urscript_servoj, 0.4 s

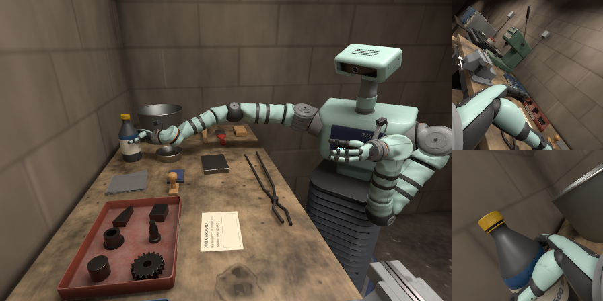R joints 89 80 -104 44 33 -47 -151, 649 -778 99, 89 -43 -13, -43 -90 -1, 81, tips 13 -22 97, 18 103 95, 3 99 100. L joints 42 -12 -12 144 36 -98 117, 460 -6 189, 33 -95 3, -95 -32 3, 81, tips 13 10 103, 20 -89 104, 6 -89 105. Torso joints 147. Camera 1140 152 455, -72 -57 -40, -62 78 -1
servoj([1.5603, 1.3982, -1.8137, 0.7644, 0.5713, -0.8260, -2.6408]) # right
rq_move(0) # right
set_thumb([0.013, -0.022, 0.097]) # right
set_index([0.018, 0.103, 0.095]) # right
set_middle([0.003, 0.099, 0.100]) # right
servoj([0.7409, -0.2172, -0.2034, 2.5193, 0.6262, -1.7110, 2.0357]) # left
rq_move(0) # left
set_thumb([0.013, 0.010, 0.103]) # left
set_index([0.020, -0.089, 0.104]) # left
set_middle([0.006, -0.089, 0.105]) # left
set_torso([0.147])

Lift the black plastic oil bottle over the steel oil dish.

servoj([1.5577, 1.3836, -1.8133, 0.7412, 0.5757, -0.8164, -2.6490]) # right
set_index([0.018, 0.099, 0.098]) # right
